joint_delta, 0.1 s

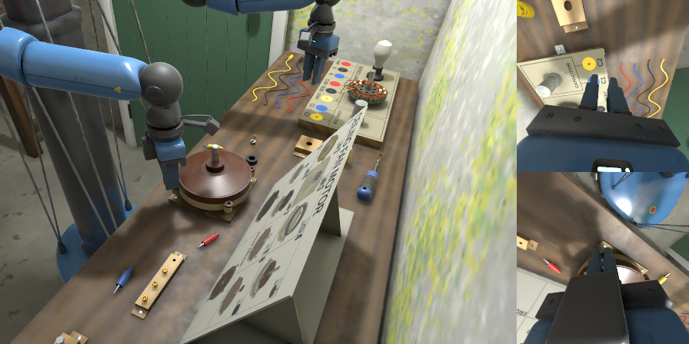R joints -18 -19 105 0 -86 152, 299 -143 859, 0 0 -100, -73 69 0, 8. L joints 14 6 96 0 -102 56, 459 312 943, 0 0 -100, -94 33 0, 20. Torso joints 832. Base. Camera 654 -618 1395, -25 72 -65, 92 39 8

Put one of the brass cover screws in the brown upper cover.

R500500499500500500510 B500500500
